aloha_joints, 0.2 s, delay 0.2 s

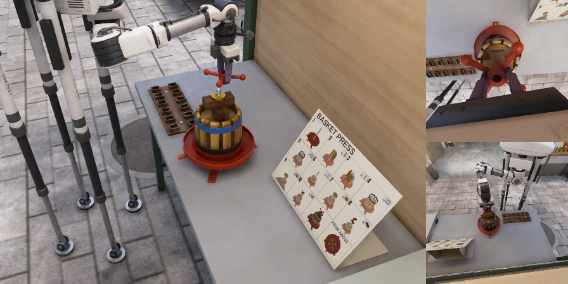R joints 75 104 -78 109 107 -96 2, 671 -140 1088, 0 0 -100, 57 -82 0, 38. Torso joints 684. Base. Camera 782 -1337 1798, -10 76 -64, 99 12 -1
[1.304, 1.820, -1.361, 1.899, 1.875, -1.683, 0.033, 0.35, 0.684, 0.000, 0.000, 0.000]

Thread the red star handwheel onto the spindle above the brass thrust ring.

[1.323, 1.815, -1.357, 1.915, 1.873, -1.683, 0.030, 0.01, 0.684, 0.000, 0.000, 0.000]
